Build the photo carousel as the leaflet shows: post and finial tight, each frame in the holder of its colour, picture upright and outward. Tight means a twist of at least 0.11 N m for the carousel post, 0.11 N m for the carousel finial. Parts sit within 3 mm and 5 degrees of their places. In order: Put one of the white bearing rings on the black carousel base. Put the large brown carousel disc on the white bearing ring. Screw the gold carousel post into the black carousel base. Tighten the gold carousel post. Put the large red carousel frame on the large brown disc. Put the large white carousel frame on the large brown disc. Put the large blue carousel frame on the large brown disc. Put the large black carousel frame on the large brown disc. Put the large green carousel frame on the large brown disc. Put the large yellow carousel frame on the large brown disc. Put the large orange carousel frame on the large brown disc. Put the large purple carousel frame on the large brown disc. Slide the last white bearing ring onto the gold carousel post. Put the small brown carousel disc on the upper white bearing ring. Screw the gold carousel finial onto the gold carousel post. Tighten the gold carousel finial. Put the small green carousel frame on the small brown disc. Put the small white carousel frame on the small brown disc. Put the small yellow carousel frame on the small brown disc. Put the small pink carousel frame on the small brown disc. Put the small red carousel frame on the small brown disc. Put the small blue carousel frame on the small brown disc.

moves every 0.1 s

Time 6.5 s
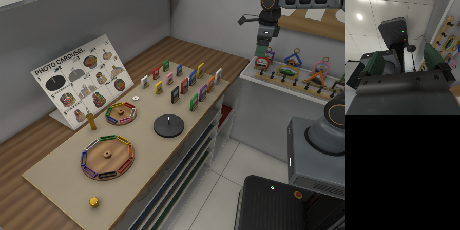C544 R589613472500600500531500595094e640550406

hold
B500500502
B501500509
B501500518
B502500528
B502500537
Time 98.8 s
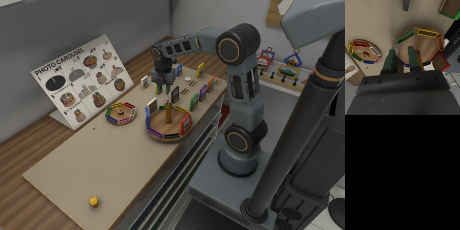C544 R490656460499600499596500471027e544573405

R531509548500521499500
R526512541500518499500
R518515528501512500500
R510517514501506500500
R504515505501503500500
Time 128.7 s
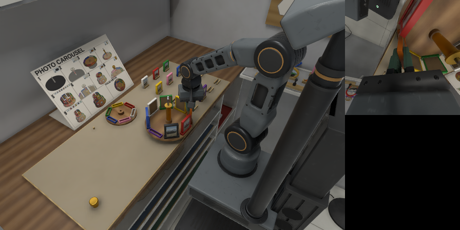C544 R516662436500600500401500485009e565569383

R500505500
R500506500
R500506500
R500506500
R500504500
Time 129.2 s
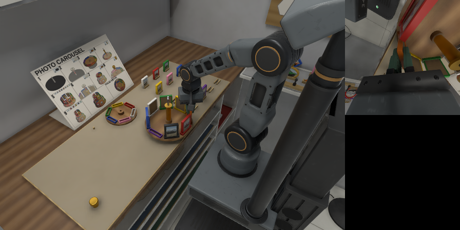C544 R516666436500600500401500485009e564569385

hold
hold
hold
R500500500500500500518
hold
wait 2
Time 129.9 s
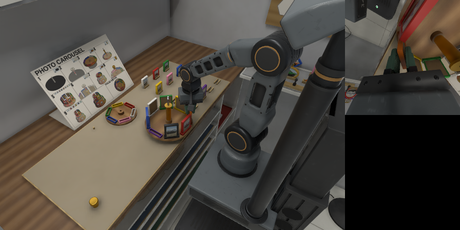C544 R516666436500600500401500485021e564569385

hold
hold
R500496500
R500488500
R501479503500501500500
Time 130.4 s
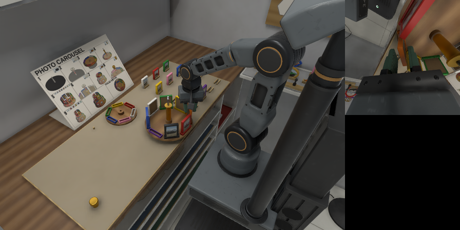C544 R516662436500600500401500485027e565569384

R503473507500503500500
R508476516500507500500
R513486528500513500500
R518497542500519500500
R523504553500524500500
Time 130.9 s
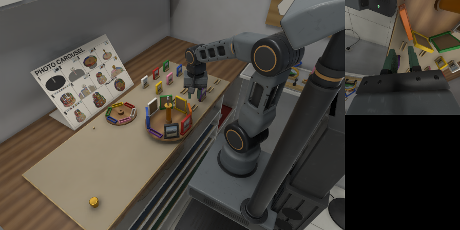C544 R522655450500600500400500507027e564569384

R527507559500527500500
R529508561500528500500
R527510557501526499500
R523513548501523499500
R516516534501516499500
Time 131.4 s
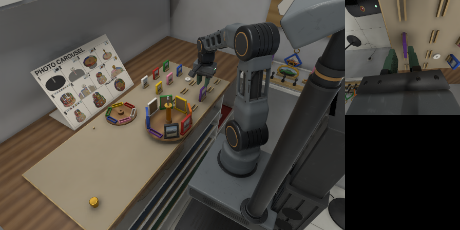C544 R535659478500600499413500550027e556571404

R509518519501509500500
R503515508501504500500
R501508502
hold
hold
hold
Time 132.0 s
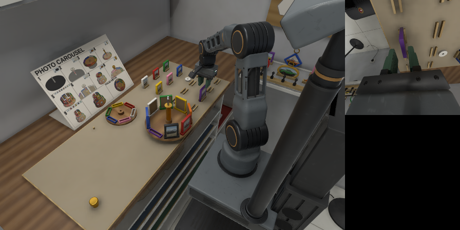C544 R536664481500600500416500555027e555573410

R499505500
R499510500
R499515500500501499500
R499517500
R500516500
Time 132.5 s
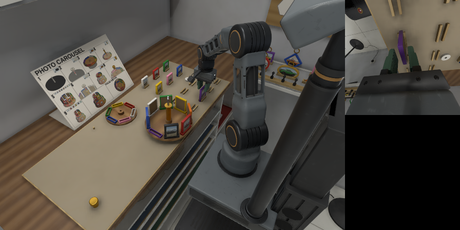C544 R536671481501600500417500555027e554574413

R500512500500500501473
R500506500
R500502500500500500500
hold
hold
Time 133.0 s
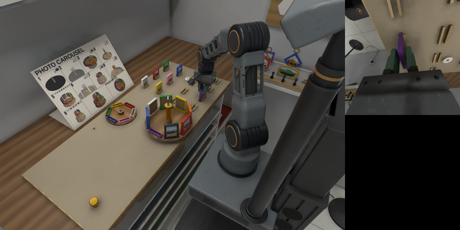C544 R536673481500600500417500555014e554575415

hold
hold
hold
R500498500
R500493500
R499485499500501500500
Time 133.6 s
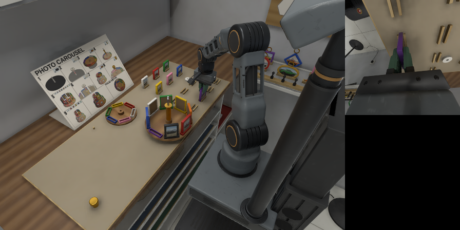C544 R536672481500600500417500555009e554575414

R496475495500504500500
R491467489500508500500
R480463478500515500500
R471463467499522500500
R465462460499527500500
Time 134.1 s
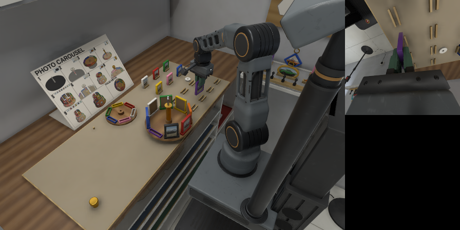C544 R528656472500600500430500572009e556571401

R465463459499528500500
R464464459499529501500
R464464458499530501500
R464464458499529500500
R463464458499529500500
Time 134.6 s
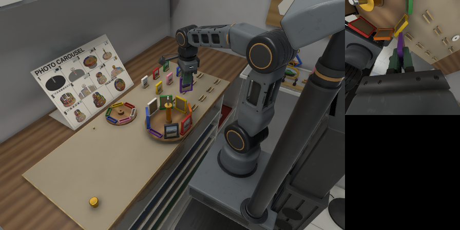C544 R511637451500600501475500597009e562569387

R462468458499530501500
R463474457499530501500
R465489460499528500500
R467504462499526500500
R468523463499525500500
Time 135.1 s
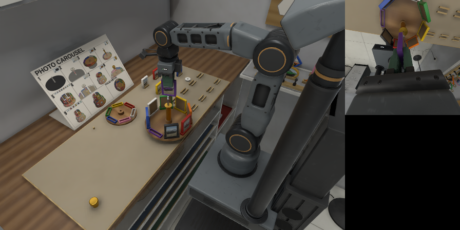C544 R493627429501600501526499597009e564569386

R469538463499525501500
R471548467499523501500
R477551473500519500500
R486551484500512500500
R494548493
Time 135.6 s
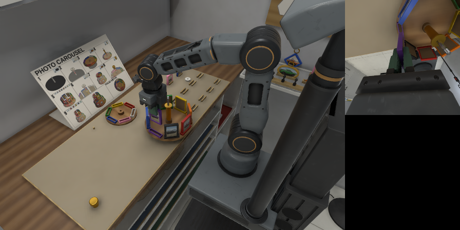C544 R480650414501600501558499581009e554570389

R499537499
R500525500
R500512500
hold
hold
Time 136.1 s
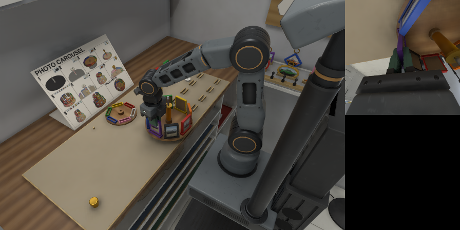C544 R480662414500600500559500581009e549570391

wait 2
R499501501500501500500
R498502502
R499504501
R500505500
R501506500
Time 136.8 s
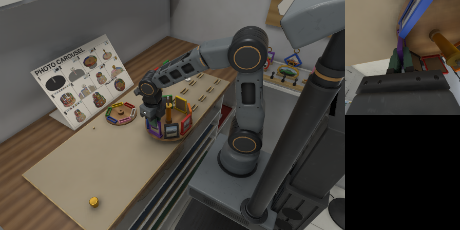C544 R479663414500600500559500581009e548571391

R500506500
R500506500
R500504500
R500502500
hold
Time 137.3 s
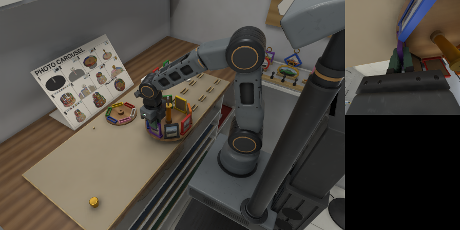C544 R479666414500600500559500581009e547571392

hold
R500500500500500500518
hold
hold
hold
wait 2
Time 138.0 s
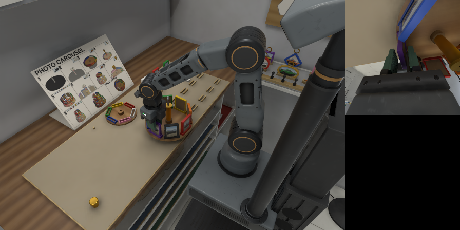C544 R479666414500600500559500581027e547571392

R500498500
R500492500
R500483500
R500472500
R500462501
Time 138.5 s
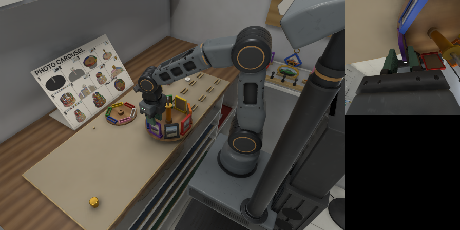C544 R479657414500600500559500581027e550570391

R500456503
R502456507500500500519
R506467517
R510480529
R515491543
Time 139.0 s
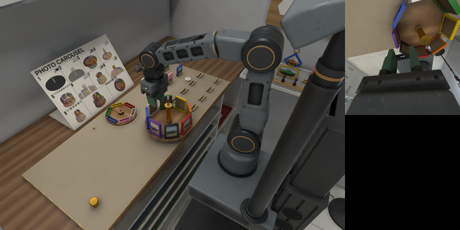C544 R482640423500600500559500581035e557569389

R519497553
R521504558
R522511560
R522517560
R522522559
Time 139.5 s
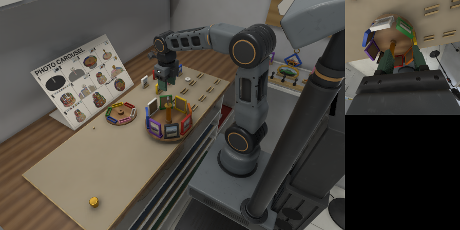C544 R493644454500600499559501580046e552570396

R521524557
R521524557
R521524557
R521524557501501500500
R521524557
